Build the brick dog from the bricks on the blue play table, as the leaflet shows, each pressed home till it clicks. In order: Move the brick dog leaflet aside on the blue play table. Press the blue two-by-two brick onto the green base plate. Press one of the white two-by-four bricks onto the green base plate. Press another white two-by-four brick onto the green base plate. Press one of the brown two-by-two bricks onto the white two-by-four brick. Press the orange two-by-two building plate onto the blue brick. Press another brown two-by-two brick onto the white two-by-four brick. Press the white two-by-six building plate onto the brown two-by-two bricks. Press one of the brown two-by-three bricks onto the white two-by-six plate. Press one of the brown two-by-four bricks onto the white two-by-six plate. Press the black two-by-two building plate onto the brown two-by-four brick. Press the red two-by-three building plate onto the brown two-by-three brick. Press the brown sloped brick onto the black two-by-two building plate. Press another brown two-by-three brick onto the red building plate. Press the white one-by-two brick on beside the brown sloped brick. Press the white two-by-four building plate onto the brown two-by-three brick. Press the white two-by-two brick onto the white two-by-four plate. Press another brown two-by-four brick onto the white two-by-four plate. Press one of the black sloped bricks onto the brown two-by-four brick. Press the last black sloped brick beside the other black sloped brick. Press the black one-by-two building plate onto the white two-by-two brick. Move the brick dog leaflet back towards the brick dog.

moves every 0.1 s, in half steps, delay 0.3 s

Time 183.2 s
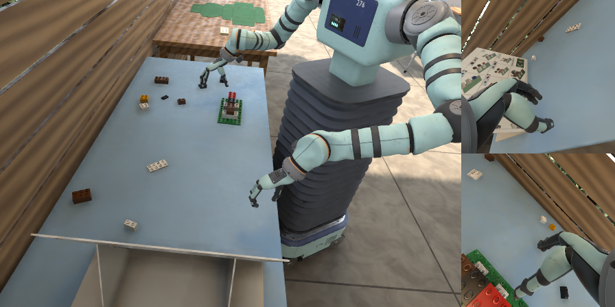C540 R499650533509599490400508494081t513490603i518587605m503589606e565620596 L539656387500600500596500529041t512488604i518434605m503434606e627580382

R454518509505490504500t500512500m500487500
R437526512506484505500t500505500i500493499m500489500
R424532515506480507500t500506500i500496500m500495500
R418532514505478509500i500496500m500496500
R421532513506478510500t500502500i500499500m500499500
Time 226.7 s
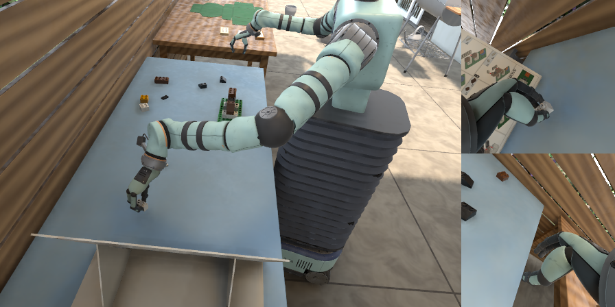C540 R526655639500600500404500527042t513512605i518566606m504567605e620609616 L457664390499600499551501586010t513472604i519450605m503449605e537595385

L528488553503538499500
L529488551501538498500
L528488553500538500500
L529488551502536501500
L529488551503536499500t504475489e504484491
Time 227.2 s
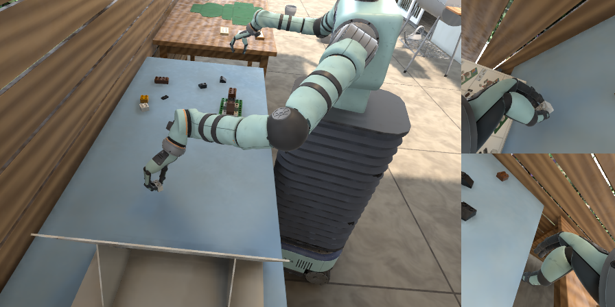C540 R526655639500600500404500527042t513512605i518566606m504567605e620609616 L465662405500600500578501563010t513472604i519450605m503449605e541591379

L529490551501538498500e500484496
L529490551500538500500
L527488550502536501500
L529488551501536498500
L529488551501538498500
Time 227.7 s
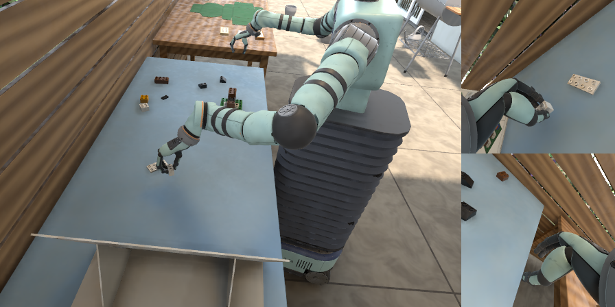C540 R526655639500600500404500527042t513512605i518566606m504567605e620609616 L472659420500600500595501532010t513472604i519450605m503449605e543587377

L527488550502538501500
L529488551502538501500
L529488551501536498500
L527488550500536500500
L529488551500538500500
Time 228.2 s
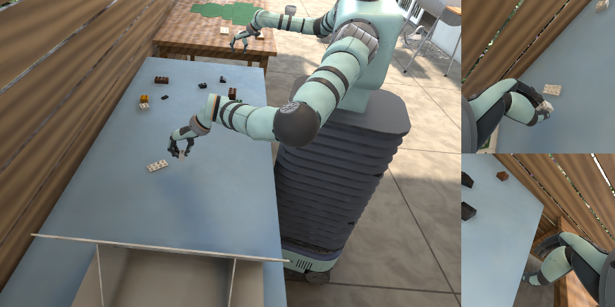C540 R526655639500600500404500527042t513512605i518566606m504567605e620609616 L479657434499600500600501497010t513472604i519450605m503449605e543586376

L529488551501538498500
L527488550501536498500
L529488551502536501500
L530488550502536501500
L530488550501536498500
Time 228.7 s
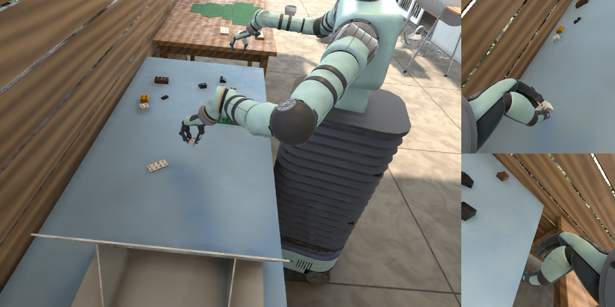C540 R526655639500600500404500527042t513512605i518566606m504567605e620609616 L486654449500600499593500462010t513472604i519450605m503449605e541586378

L527488550501538498500
L527490550500538500500
L529488551500536500500
L529488551501536498500
L530488550501538498500
